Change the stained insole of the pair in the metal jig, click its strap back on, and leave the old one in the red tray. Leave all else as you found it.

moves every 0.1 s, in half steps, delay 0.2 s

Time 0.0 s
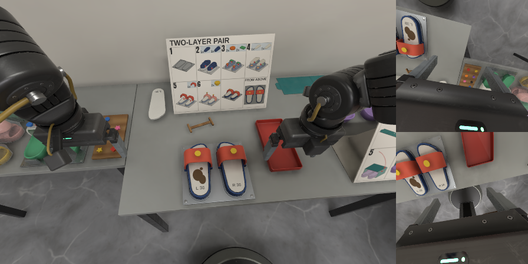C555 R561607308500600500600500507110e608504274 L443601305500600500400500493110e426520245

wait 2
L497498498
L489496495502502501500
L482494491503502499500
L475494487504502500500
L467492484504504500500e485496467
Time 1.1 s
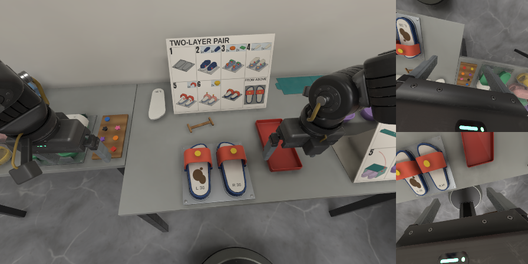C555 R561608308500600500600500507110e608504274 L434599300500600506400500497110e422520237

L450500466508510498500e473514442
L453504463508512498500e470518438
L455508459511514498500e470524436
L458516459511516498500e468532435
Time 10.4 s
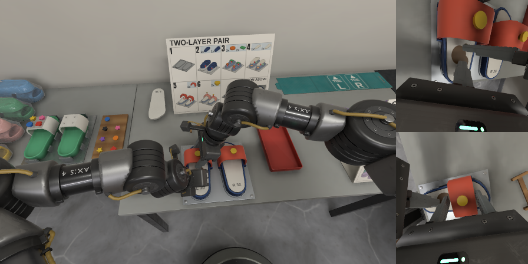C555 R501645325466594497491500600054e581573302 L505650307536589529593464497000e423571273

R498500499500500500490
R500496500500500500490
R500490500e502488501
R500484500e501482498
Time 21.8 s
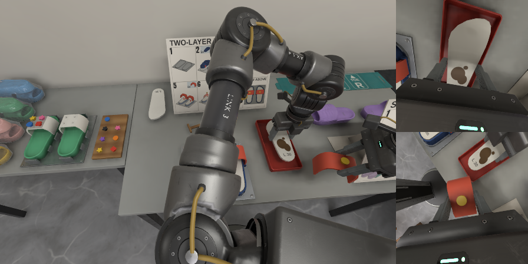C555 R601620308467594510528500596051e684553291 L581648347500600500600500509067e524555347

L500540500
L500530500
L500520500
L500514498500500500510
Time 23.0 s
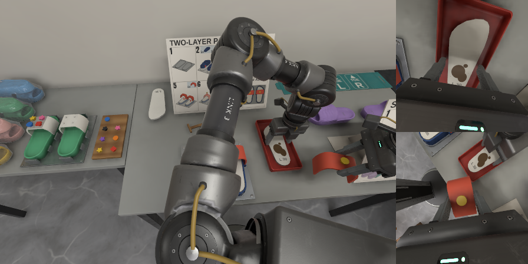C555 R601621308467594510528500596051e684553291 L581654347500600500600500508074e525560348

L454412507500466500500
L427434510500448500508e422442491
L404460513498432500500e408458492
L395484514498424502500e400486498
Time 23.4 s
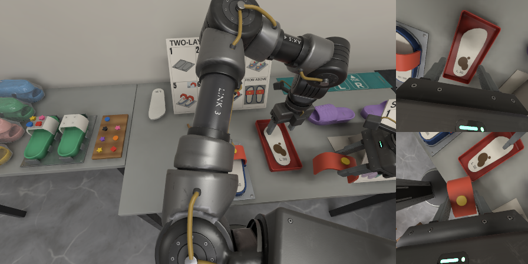C555 R601620308467594510528500596051e684553291 L574635348500600500596499527074e517547346

L391496515498422502500e396504500
L391498515500420502500e398492488
L393500513500420500500e402490480
L393500513500420500500e400502478
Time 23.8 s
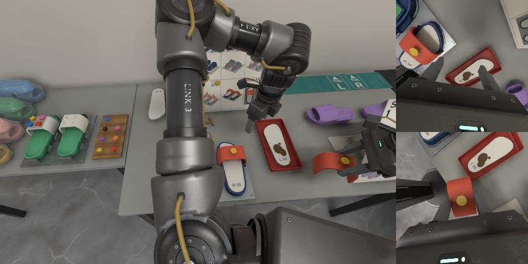C555 R601620308467594510528500596051e684553291 L551631351500600500567500574082e496542345

L391500515500422502500e400514478
L393502515500422502500e404516472
L393500515500420502500e407516467
L391500513500420502500e410516462
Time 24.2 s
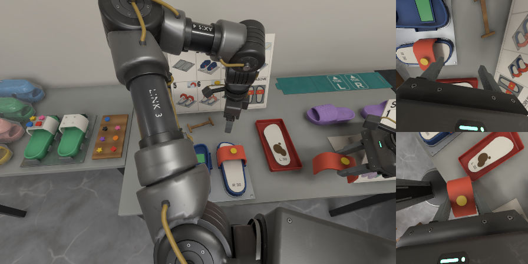C555 R601620308467594510528500596051e684553291 L528631354500600500513500599082e473543341

L393500513500422500500e420502453
L393500515500422500500e424506452
L393498515500422502500e426516453
L391500515500422502500
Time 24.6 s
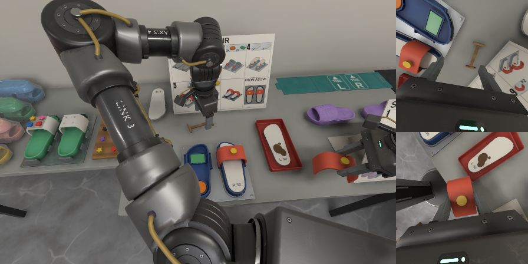C555 R601620308467594510528500596051e684553291 L504631358501600500455500589082e454545332

L391500515500422502500
L393502517500422502500
L397506526500424502500
L400512539500428502500e474520478
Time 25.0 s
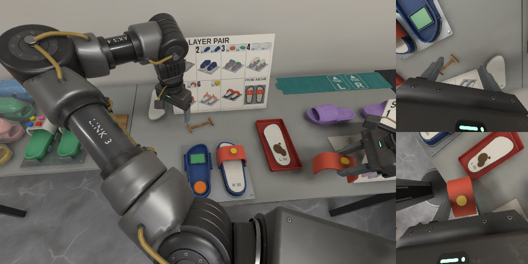C555 R601620308467594510528500596051e684553291 L481631361500600500413500549082e438551322

L415522556500440502500e498510502
L432532574502452502500e519508526
L454540589502468502500
L475542595502484502500
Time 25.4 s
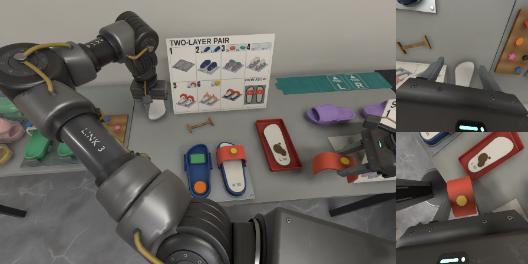C555 R601620308467594510528500596051e684553291 L461635371501600499400501501082e432556318

L490542590
L498538579
L500528559502502500500
L503516537
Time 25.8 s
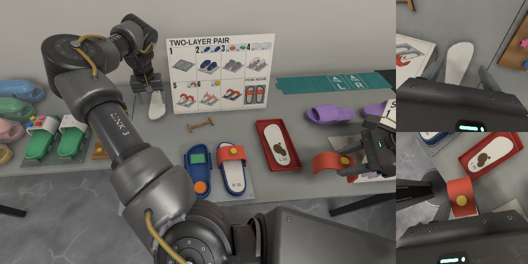C555 R601621308467594510528500596051e684553291 L455644390500600499401500488082e444558330

L502508519
hold
hold
hold
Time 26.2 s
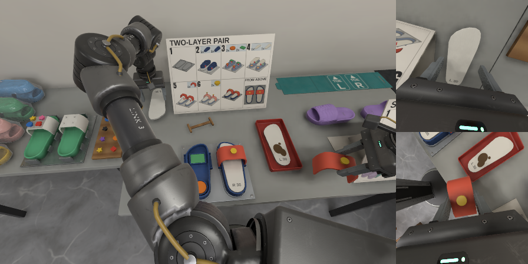C555 R601620308467594510528500596051e684553291 L455647396500600500401500489082e452562337

L505518513500504500500
L508536522500506500500
L507540518e519536518
L504532509502502500500
L500520502
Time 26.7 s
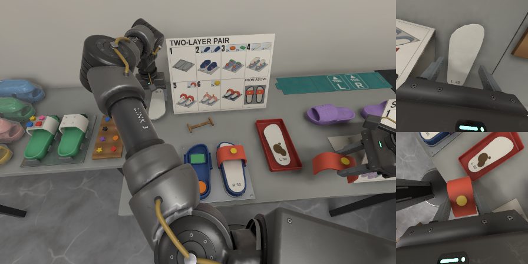C555 R601620308467594510528500596051e684553291 L456651399500600500400500491082e455564339

L500512500
hold
hold
hold
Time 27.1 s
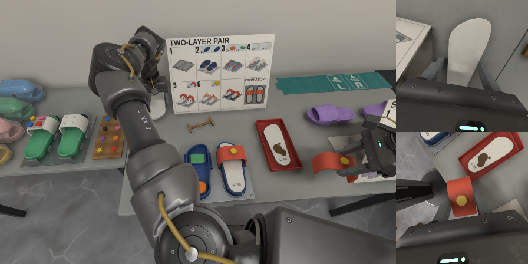C555 R601620308467594510528500596051e684553291 L457657400500600500400500492082e456569341

L498498500500500500460
L498498500500500500460
L500500500500500500460
L502500500500500500490
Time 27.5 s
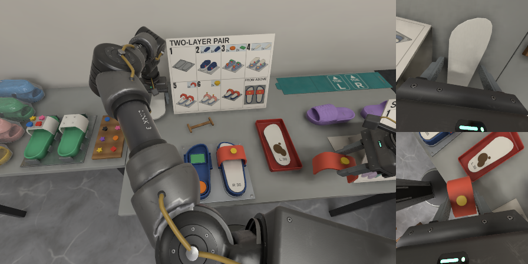C555 R601620308467594510528500596051e684553291 L457657400500600500400500492078e456569341

L500500498500500500490
L500500498500500500490
hold
hold
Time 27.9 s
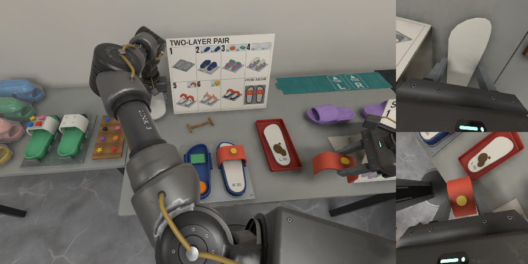C555 R601620308467594510528500596051e684553291 L457657400500600500400500492067e456569341

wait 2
L500496500
L500488500
L500466492
L498446477
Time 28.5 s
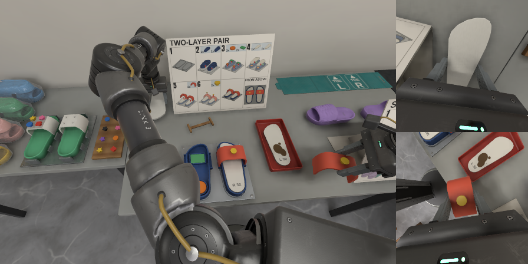C555 R601621308467594510528500596051e684553291 L457656400500600500400500492067e456569340

L499442445
L501450414
L500454398e415478424
L502456396498502500500e427484426
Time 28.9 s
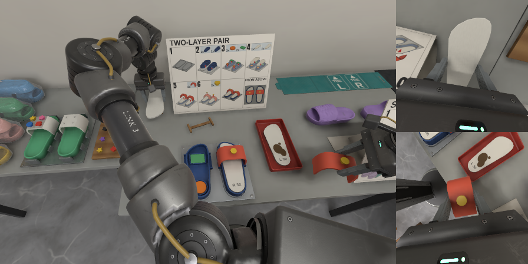C555 R601621308467594510528500596051e684553291 L457646392500600501400500492067e449563335

L513458403496512499500e444484436
L526462413496524499500e462476447
L540476443498540500500e489472475
L550490473498550500500
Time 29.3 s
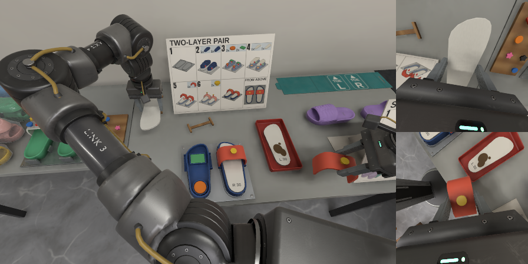C555 R601620308467594510528500596051e684553291 L458636371500600501400500498067e432559319

L557496491498556500500
L556498497498556500500
L556496497500556500500
L556496495500556498500
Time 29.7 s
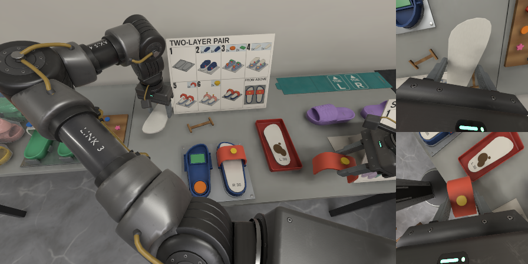C555 R601621308467594510528500596051e684553291 L469634365500600500406500535067e432555317

L554496495500556498500
L554496496500556500500e531478520
L556498497500556500500e533476521
L556496495498556500500e533478521
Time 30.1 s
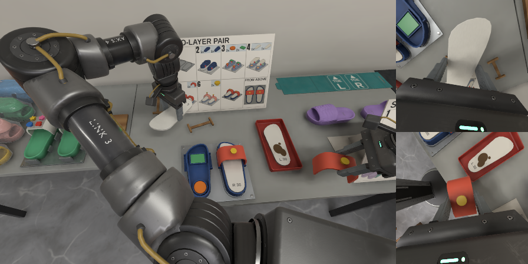C555 R601620308467594510528500596051e684553291 L481633364500600500429500571067e438552322

L554496495498556500500
L554496497500556500500
L554496496500556498500
L556496497500556498500
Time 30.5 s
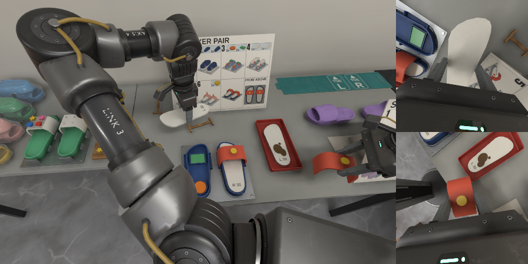C555 R601620308467594510528500596051e684553291 L493633363500600500465500594067e446547327

L556496497500554500500
L554496495500556500500e543480519
L554496495500556498500e544482517
L554496496500554498500e542484516
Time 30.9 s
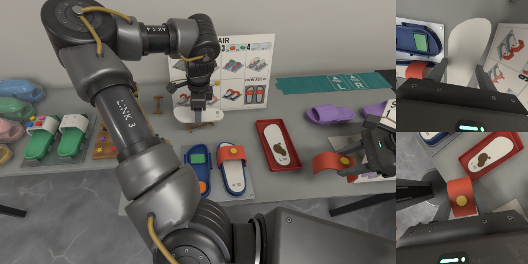C555 R601620308467594510528500596051e684553291 L505632363500600500507500600067e454544332

L554496496500554498500
L554496496500556500500
L556496497500556500500
L556496497500556500500
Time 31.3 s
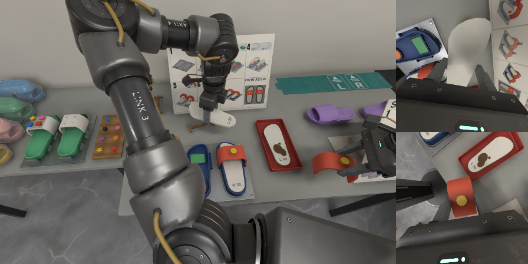C555 R601620308467594510528500596051e684553291 L516631362500600500547500588067e463540336

L554496495500556498500
L554498495500556498500e549486510
L554498496500554500500
L554496496500554500500
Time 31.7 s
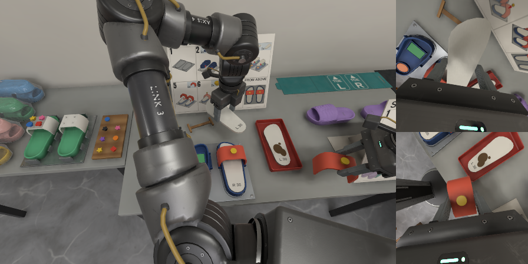C555 R601621308467594510528500596051e684553291 L528631361500600500580500561067e474539339

L556496495500556498500
L554496497500556498500
L554496496500556500500
L554496496502554500500
